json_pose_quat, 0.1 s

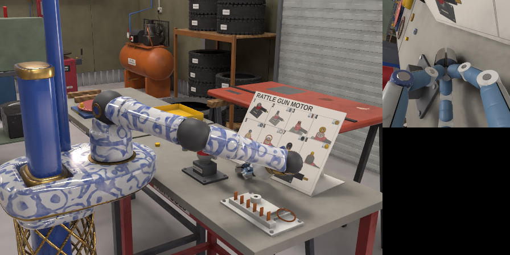R 502 -184 44, 11 90 -42, -4 -42 -91, 6, tips 0 -11 145, 10 5 145, -10 5 145. Base. Camera -423 -1263 637, 51 81 -30, 85 -53 0
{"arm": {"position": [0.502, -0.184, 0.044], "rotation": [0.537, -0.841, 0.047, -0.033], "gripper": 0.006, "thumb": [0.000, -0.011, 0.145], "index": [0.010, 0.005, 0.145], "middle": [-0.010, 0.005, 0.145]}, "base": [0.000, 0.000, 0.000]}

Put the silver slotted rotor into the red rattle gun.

{"arm": {"position": [0.502, -0.180, 0.049], "rotation": [0.511, -0.858, 0.047, -0.032], "gripper": 0.000, "thumb": [0.000, 0.003, 0.137], "index": [-0.009, -0.005, 0.133], "middle": [0.008, -0.005, 0.132]}}
